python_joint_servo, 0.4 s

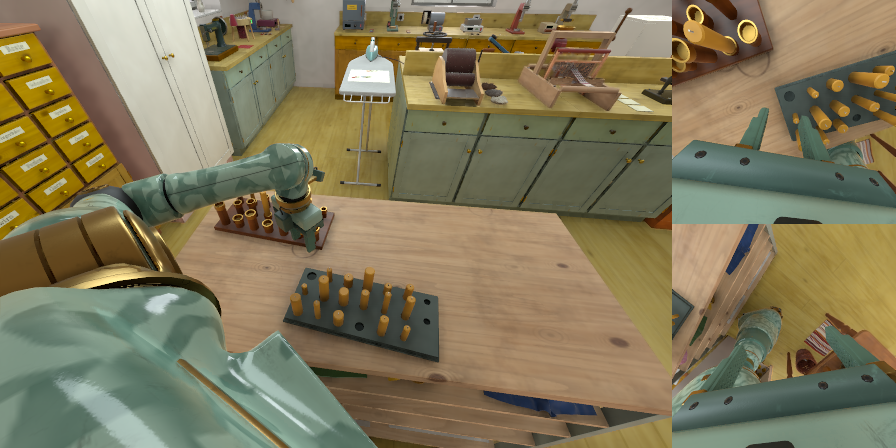R joints 142 74 -119 125 -111 121 -172, 329 -336 368, 0 1 -100, 0 -100 -1, 110. L joints -3 67 1 123 104 -116 70, 334 411 152, 7 1 -100, 1 -100 -1, 42. Torso joints 432. Base. Camera 95 58 613, 50 51 -70, 71 -70 0
right.servo_j([2.478, 1.296, -2.069, 2.188, -1.929, 2.115, -3.004])
right.gripper.move(0.110)
left.servo_j([-0.046, 1.177, 0.019, 2.155, 1.819, -2.028, 1.217])
left.gripper.move(0.042)
torso.move(0.432)
base.move(0.000, 0.000, 0.000)

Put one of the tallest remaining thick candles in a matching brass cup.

right.servo_j([2.478, 1.296, -2.068, 2.189, -1.928, 2.113, -3.002])
left.servo_j([0.235, 1.064, -0.354, 2.243, 1.870, -2.205, 1.312])
